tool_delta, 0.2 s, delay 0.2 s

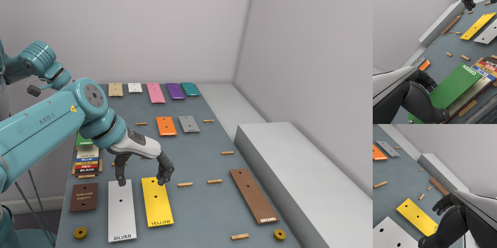R -56 408 421, 0 100 1, 97 0 25, 65, tips 15 7 124, 21 87 125, 4 87 125. L -250 442 670, 0 100 2, -97 1 -24, 52, tips 15 -15 125, 21 -82 125, 4 -82 126. Base. Camera 512, 5 52 85, 99 -10 0

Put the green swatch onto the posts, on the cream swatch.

Rt500500500i500500501m500500500 L500500504500500500486t500492500i500503500m500503500
